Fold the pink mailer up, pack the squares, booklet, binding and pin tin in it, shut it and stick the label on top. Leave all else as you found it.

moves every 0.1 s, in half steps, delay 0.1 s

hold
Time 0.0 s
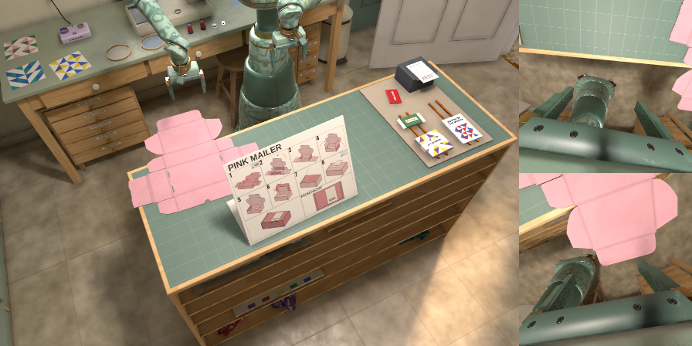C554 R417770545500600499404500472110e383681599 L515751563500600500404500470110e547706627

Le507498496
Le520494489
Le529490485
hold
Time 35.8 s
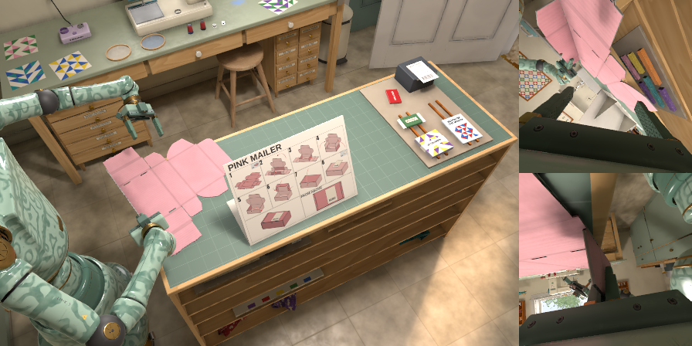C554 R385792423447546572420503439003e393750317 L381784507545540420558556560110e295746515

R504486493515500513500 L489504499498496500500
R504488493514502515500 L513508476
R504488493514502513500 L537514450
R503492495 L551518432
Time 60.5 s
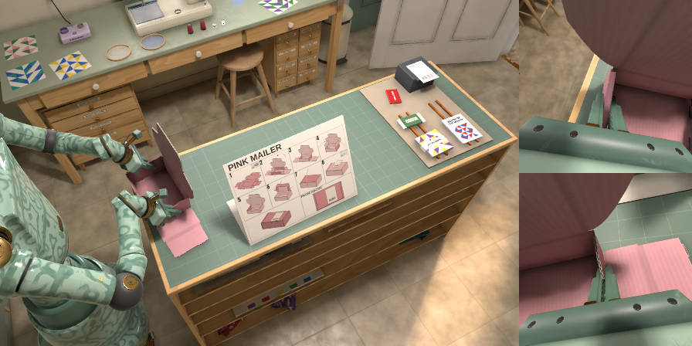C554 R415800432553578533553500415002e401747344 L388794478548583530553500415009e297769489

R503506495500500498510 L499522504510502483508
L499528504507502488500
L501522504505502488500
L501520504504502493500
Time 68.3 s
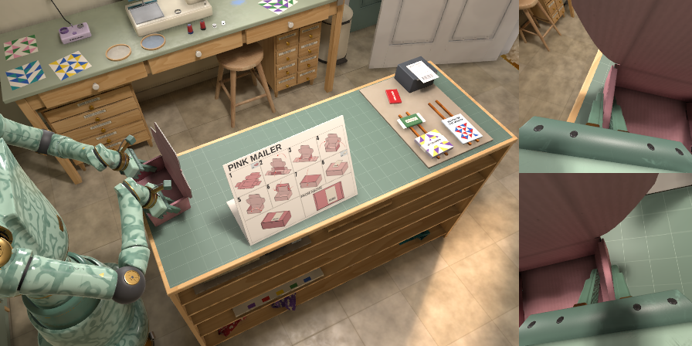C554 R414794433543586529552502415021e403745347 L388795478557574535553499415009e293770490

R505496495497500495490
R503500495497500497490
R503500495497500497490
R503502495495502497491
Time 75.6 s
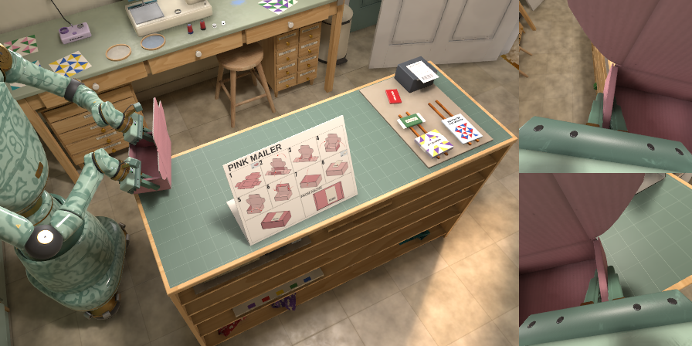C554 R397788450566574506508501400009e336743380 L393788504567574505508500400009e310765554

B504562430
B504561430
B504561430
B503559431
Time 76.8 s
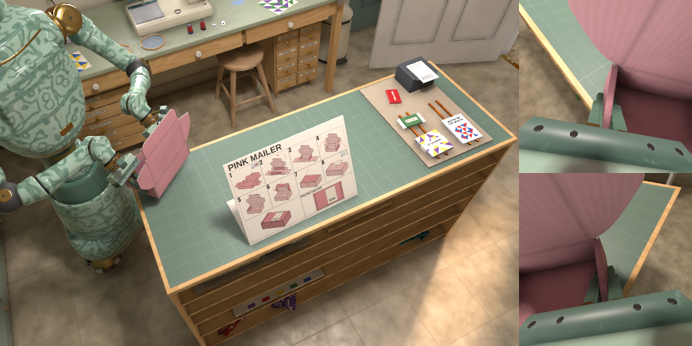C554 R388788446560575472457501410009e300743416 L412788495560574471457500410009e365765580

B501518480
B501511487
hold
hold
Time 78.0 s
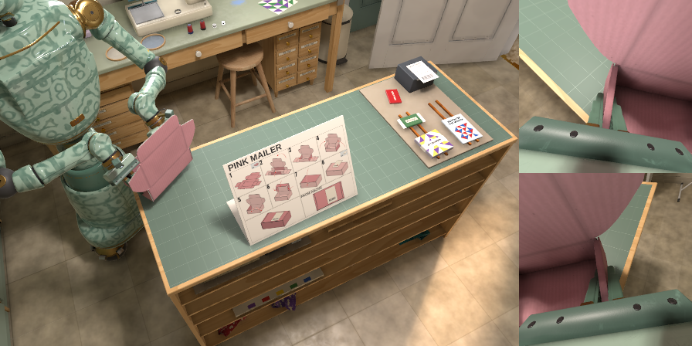C554 R384788444554575461441501419009e292743430 L416788488554574461441500419009e386765579

B504555432
B504557428
B504557428
B504556429
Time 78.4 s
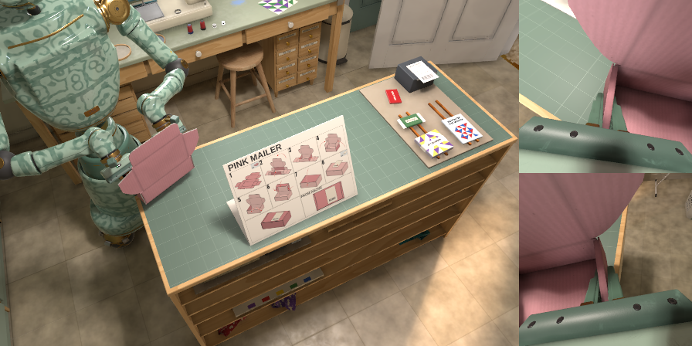C554 R379788443545575451425501433009e286743449 L419788479545574450426500433009e409765575

B504553433
B504549439
B503543447
B502535456
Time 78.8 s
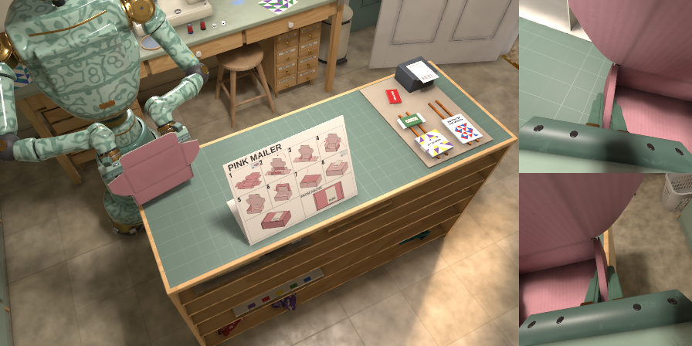C554 R374788443535575443414501448009e284743465 L421788471535575443415500448009e428765567

B501526467
B500516479
B500507491
B500505498
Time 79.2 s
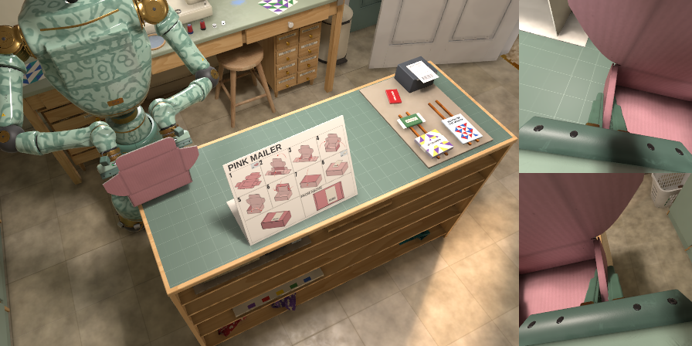C554 R372788443531575441411501454009e284743471 L421788468531575441411500454009e434765563

B500510498
L500500502498500500500 B499517495
B499525493
B499532492
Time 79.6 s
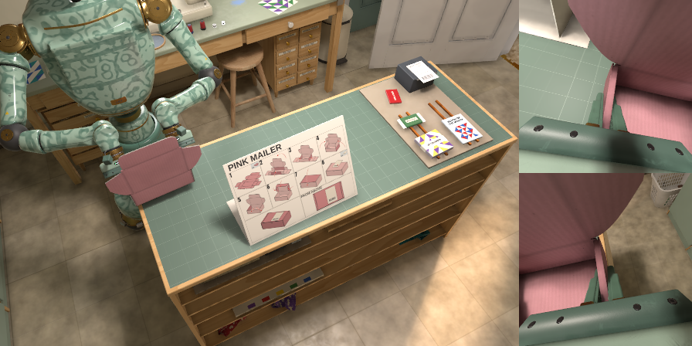C554 R377788445530574440411501455009e288743475 L425788469530574440411500455009e440765564

B499538489
B498543488
B498548486
B498553485
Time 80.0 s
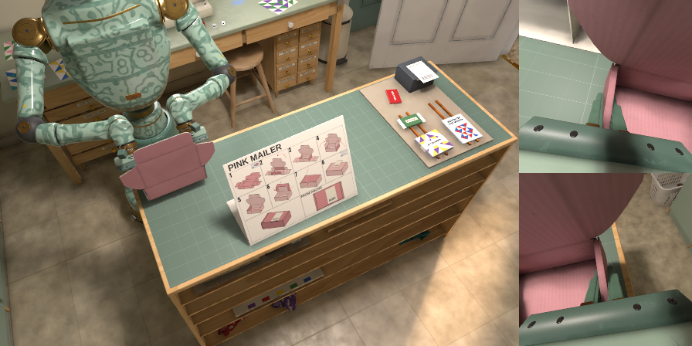C554 R388788451528574439409501458009e301743484 L437788473528574439409500458009e456765568

B498556484
L502498500 B498558484
B498559484
B498560483
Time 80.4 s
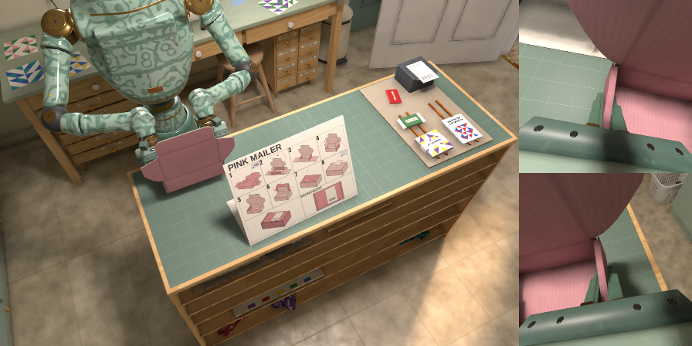C554 R405788458525574438407501463009e319743495 L455788478525574438407500462009e478765572

B498560483
B498559484
B498556485
B498553485
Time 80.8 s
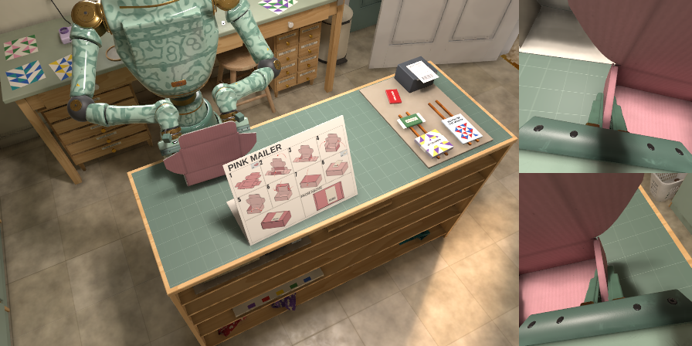C554 R422788465522574437405501468009e338743506 L473788483522574437406500467009e501765575

B499549486
B499544488
B498538489
B498532491
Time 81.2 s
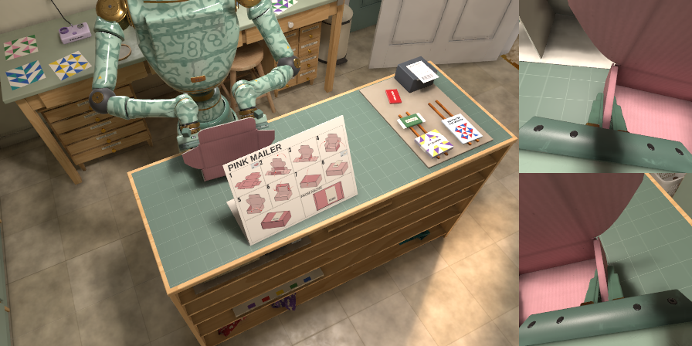C554 R436788470520574436404501471009e353743514 L487788485519574436404500471009e518765577

B499526493
B500519495
B500512497
hold
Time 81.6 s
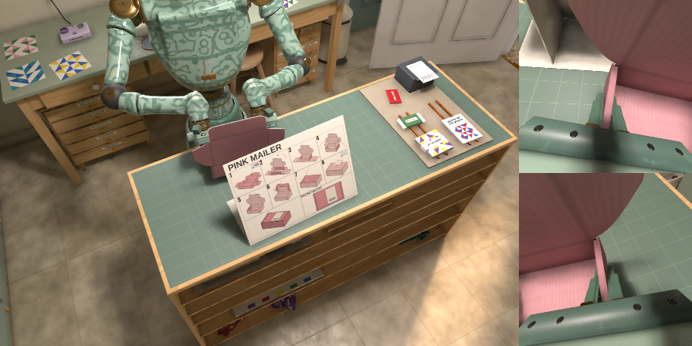C554 R442788472519574436404501473009e360743517 L494788486518574436404500472009e526765577

hold
hold
hold
hold
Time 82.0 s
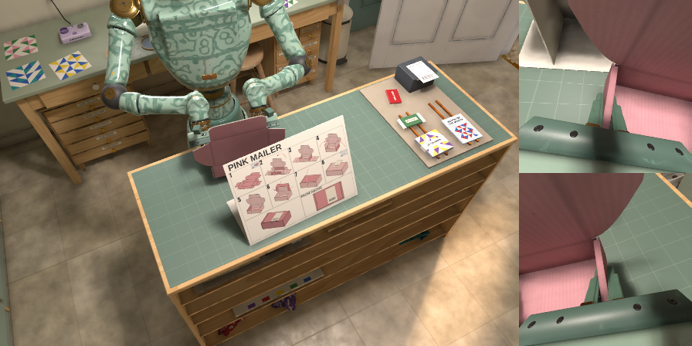C554 R442788472519574436404501473009e360743517 L494788486519574436404500472009e526765577

R500498502500500500500
B499502499
B497506496
B495511494
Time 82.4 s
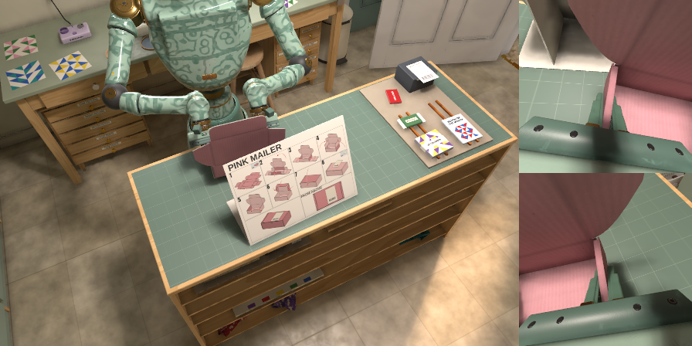C554 R442788472519574436404501473009e361743518 L494788487518574436404500473009e527765577

B492516492
B490519490
B489523487
B487527485
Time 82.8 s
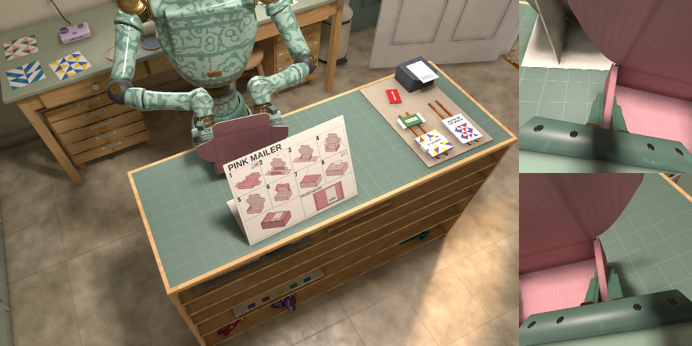C554 R445788477517574435403501476009e365743525 L497788490516574435403500475009e533765580

B485531483
B484534482
R500498502 B483537480
R500500500 B481540478
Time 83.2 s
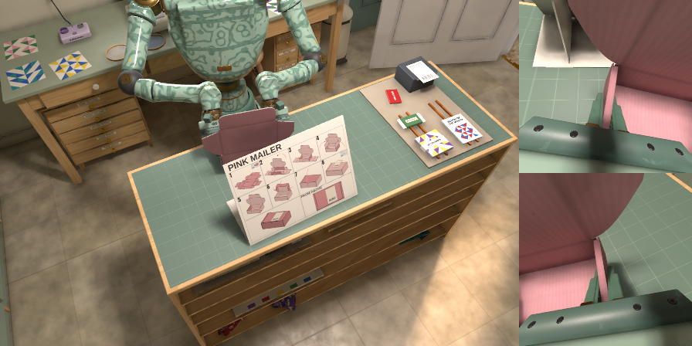C554 R451788486513574434402501481009e374743538 L504788496513574434402500481009e544765584

B479543477
B479545476
B478546475
B477548474
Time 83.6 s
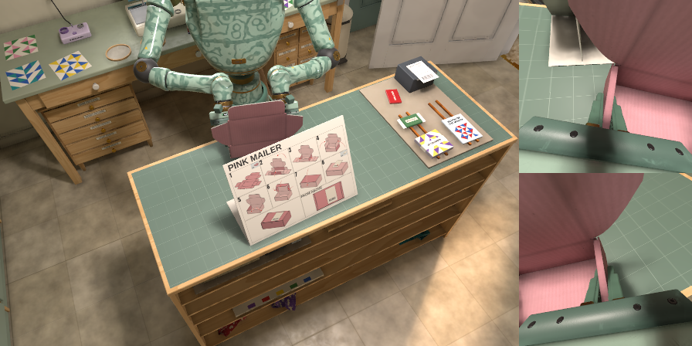C554 R459788497509574434401501488009e386743555 L512788503508574433401500488009e559765588

B477549473
B477550473
B477550473
B476550473
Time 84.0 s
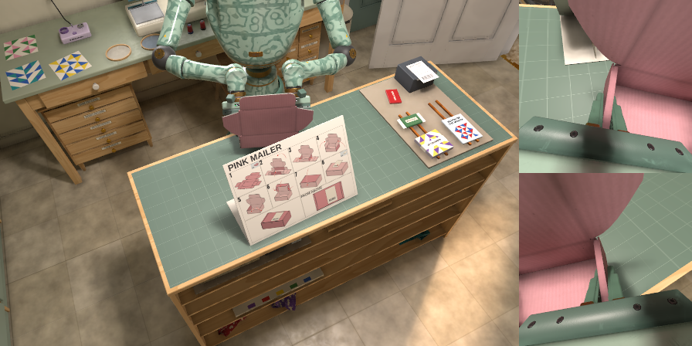C554 R469788508503574433400501496009e400743572 L523788510503574433400500496009e576765591

B477550473
B477549474
B478547474
B478546475
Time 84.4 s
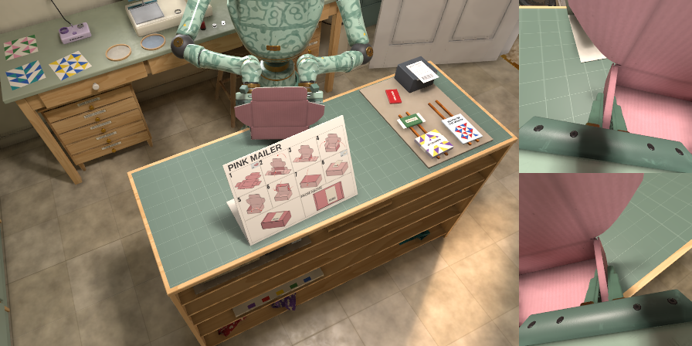C554 R479788519498574433400501504009e416743588 L533788516497574433400500504009e592765593

B479544476
B480542478
B481539479
B483536480
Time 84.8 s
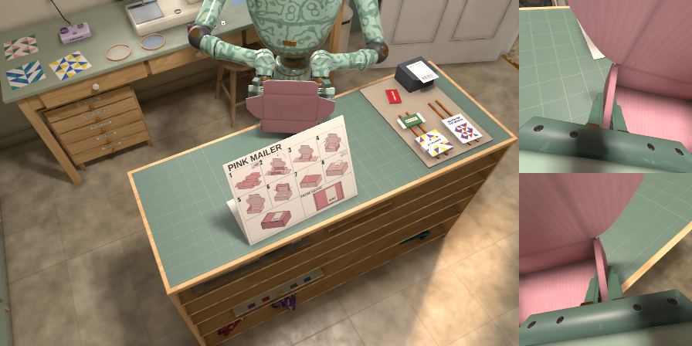C554 R489788527493574433401501511009e431743600 L543788521493574433401500510009e607765593

B485533482
B486529484
B487525486
B489522488
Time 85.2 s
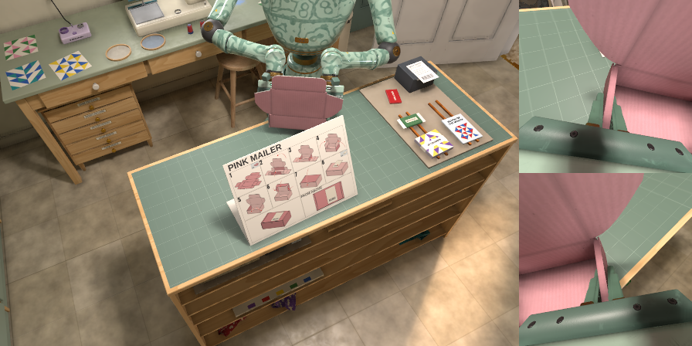C554 R497788533490574434401501516009e442743608 L550788524490574434401500515009e618765593

B491518491
B494514493
B496509495
B498505497
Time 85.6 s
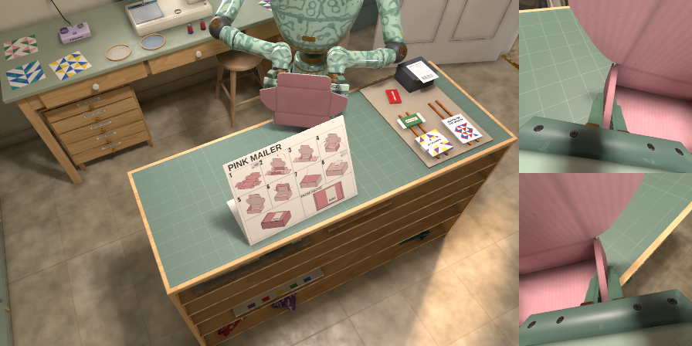C554 R501788535488574434402501518009e447743612 L554788525488574434402500517009e623765592

hold
hold
hold
R526498496500498500500 L527498502500498500500
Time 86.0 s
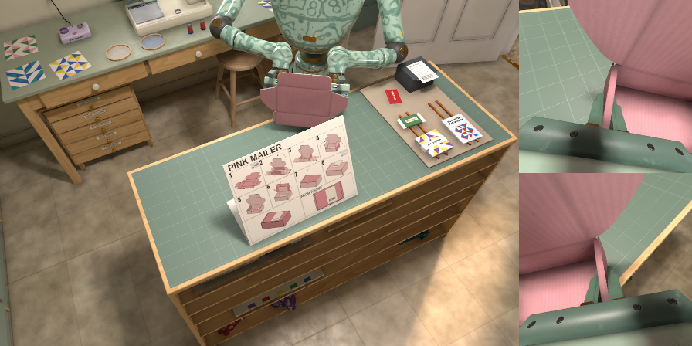C554 R501788535489574434402501518009e448743612 L554788525488574434402500518009e623765592

R554496493500494500500 L556498501500496500500
R576498490500494500500 L577502502500494502500
R583504486500492500500e559504471 L584506500500492500500
R579512487500492500500e559504473 L582514500500492500500
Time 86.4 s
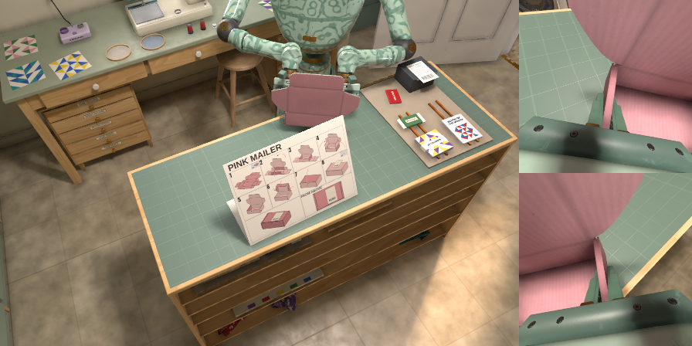C554 R515788533491574434401501514009e459745607 L568788526490574434401499514009e635763596

R569520489500492500500e555506480 L572520501500492500500
R552524493e543508489 L554526501500494498500
R534524496498496499500 L535526502500496498500
R518522498 L519522502
